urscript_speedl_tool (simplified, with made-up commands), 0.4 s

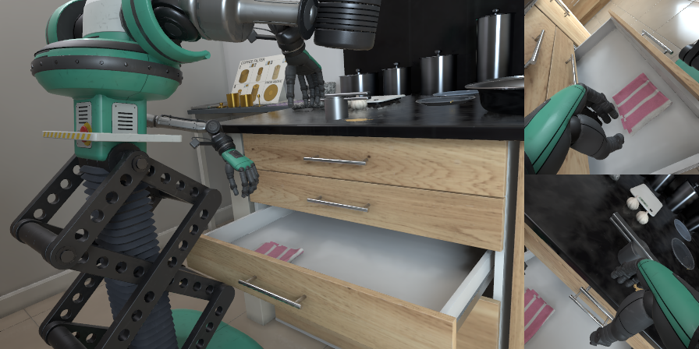R 94 67 1039, -5 100 -5, 52 7 85, 90, tips 15 -6 124, 21 100 125, 4 99 125, -13 100 121, -28 100 105. L -104 334 1158, 0 100 -2, -73 1 68, 24, tips 15 -27 124, 21 -66 125, 4 -67 125, -13 -67 121, -28 -69 109. Base. Camera 955, -3 24 97, 99 11 0

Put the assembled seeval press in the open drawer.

right: speedl(in_tool([-0.044, 0.211, -0.081, -0.09, 0.01, 0.46]), a=5)
right: rq_move(16)
right: set_thumb([0.000, 0.000, 0.000])
right: set_index([0.000, 0.000, 0.000])
right: set_middle([0.000, 0.000, 0.000])
right: set_ring([0.000, 0.000, 0.000])
right: set_little([0.000, 0.000, 0.000])
left: speedl(in_tool([0.000, 0.000, 0.000, 0.00, 0.00, 0.00]), a=5)
left: rq_move(191)
left: set_thumb([0.000, 0.000, 0.000])
left: set_index([0.000, 0.000, 0.000])
left: set_middle([0.000, 0.000, 0.000])
left: set_ring([0.000, 0.000, 0.000])
left: set_little([0.000, 0.000, 0.000])
set_base([0.000, 0.000, 0.000])
